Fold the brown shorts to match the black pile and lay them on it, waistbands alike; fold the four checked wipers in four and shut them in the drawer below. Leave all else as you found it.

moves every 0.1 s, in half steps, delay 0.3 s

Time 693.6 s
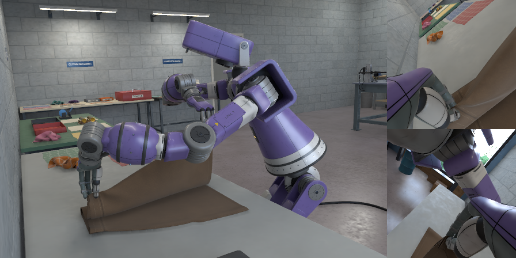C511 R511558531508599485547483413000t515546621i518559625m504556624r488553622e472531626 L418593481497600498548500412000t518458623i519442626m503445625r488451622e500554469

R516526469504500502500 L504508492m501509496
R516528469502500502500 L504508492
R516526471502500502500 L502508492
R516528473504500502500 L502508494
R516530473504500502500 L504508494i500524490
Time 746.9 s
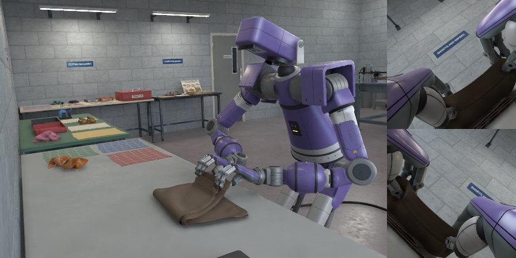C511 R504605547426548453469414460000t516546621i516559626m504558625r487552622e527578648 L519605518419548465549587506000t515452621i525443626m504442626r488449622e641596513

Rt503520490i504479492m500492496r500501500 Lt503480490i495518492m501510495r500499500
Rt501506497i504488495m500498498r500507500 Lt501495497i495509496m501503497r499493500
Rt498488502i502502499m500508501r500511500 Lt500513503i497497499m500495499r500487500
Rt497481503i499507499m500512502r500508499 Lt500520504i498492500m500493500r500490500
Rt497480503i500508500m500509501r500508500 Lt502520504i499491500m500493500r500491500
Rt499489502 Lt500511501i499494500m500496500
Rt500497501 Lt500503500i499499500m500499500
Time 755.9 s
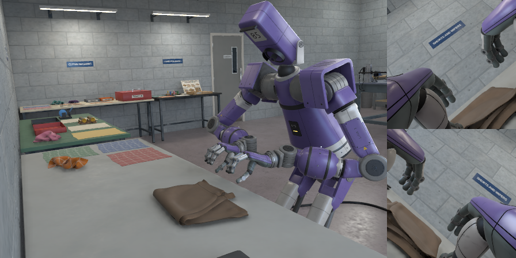C511 R515595554438568460451427453042t515518624i521575625m504575625r487576622e527575655 L532595522431567471565574517040t515481625i521425626m504425625r487425622e650593511

R457492474513504473500i500501500 L463492464514500474500i500499500m500499500
R452498472512504474500 L457496458514500474500i500498500m500498500e425484450
R448498470512504474500t500499500i500501500m500501500r500501500 L452498454514500474500t500501500r500499500e424478452
R445498468513504473500 L450498450513498475500t500501500e424476459
R441498466513504473500t500499500i500501500r500501500e467470460 L447498451513498475500t500502500i500499500m500499500r500499500
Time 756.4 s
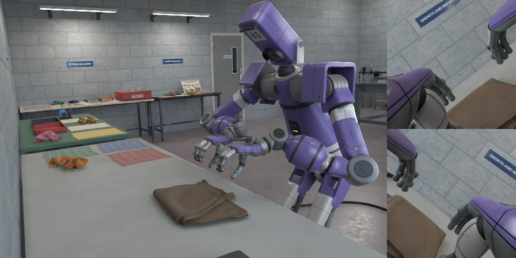C511 R505592548456585470433447449048t515516624i521578625m504578625r487579622e519569647 L523591513450584482580553526047t515484625i521422626m504422626r487421622e631591498

R441498466512504474500t500499500e470470459 L445498450514500474500
R439498465512504474500t500499500i500501500m500501500r500501500e474472456 L444496447516500475500i500499500m500499500r500499500
R439498465513504473500t500499500e477474454 L446498448515500476500i500499500
R441498466511504472500t500499500i500501500e481474451 L445498450513498475500i500499500m500499500r500499500
R445498468509504475500e484476450 L447498455513498475500
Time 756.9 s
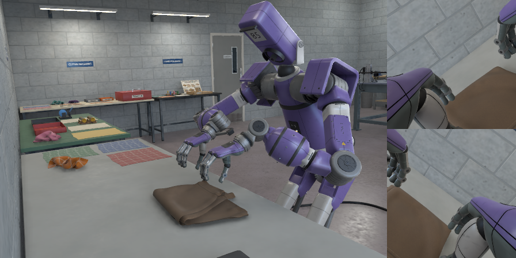C511 R490592539477596482420471447050t515515624i521579625m504579625r487580622e510562636 L509591500472596493590529532050t514486625i521421626m504421626r487420622e610583489

R445502470511504476500 L449502459512500477500
R449512472510504478500 L455512462510500481500
R450522471508502481500 L456522463510500482500
R453534474507502483500 L457532465508500481500
R457536479508502486500 L462536470507500483500
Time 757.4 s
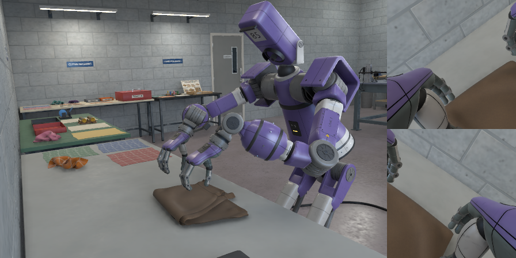C511 R476593531501600493415497448051t515514624i521580625m504580625r487580622e506556622 L496593488494600505594503535051t514486625i521420626m504420626r487420622e591573487

R466532484507502488500 L469532478506500489500
R477524488505502491500 L479524484504500493500
R489514494 L489514492
hold
R500500500
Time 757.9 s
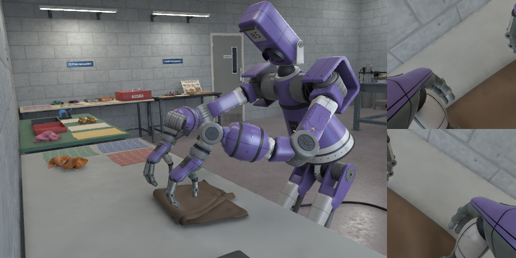C511 R466601526515599499415513450051t515514624i521580625m504580625r487580622e507554609 L487601482508599512593488534051t514486625i521420626m504420626r487420622e579566490

hold
hold
R496504495 L495504497
R493508492 L489508494
R492512486 L484512491500498500500
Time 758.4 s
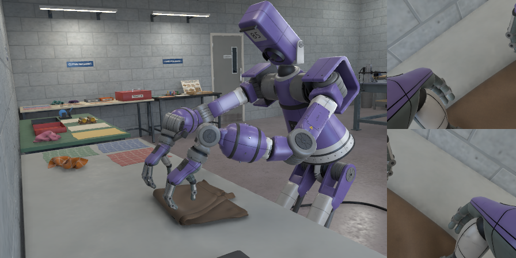C511 R465602525515599499414513450051t515514624i521580625m504580625r487580622e507554608 L487601481508599512593488534051t514486625i521420626m504420626r487420622e578566491

R491514484 L482516490
R492518486499498502500 L486520492
R493522492 L488524496498500499500
R495526497 L495524497
R498526499 L498524499
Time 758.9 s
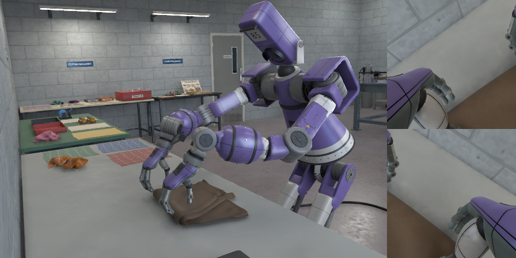C511 R463605522515599499415512449051t515514624i521580625m504580625r487580622e508554604 L483605479508599512593488535051t514486625i521420626m504420626r487420622e575564493

R501522498 L500522500
R500516500 L500518500
R500508500
R500504500
hold
